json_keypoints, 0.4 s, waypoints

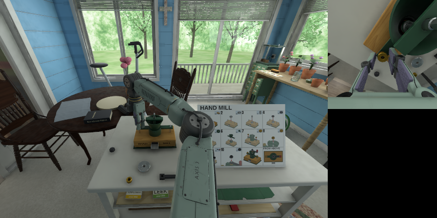R 804 217 124, 0 0 -100, -68 -73 0, 34. Base. Camera 246 11 551, 86 10 -50, 12 -99 0
{"arm": {"points": [804.1, 217.0, 243.6, 822.3, 236.5, 123.6, 785.6, 197.4, 123.6]}, "base": [0.0, 0.0, 0.000]}

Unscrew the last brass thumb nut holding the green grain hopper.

{"arm": {"points": [804.3, 215.5, 244.3, 830.7, 211.2, 124.3, 777.7, 219.9, 124.3]}}
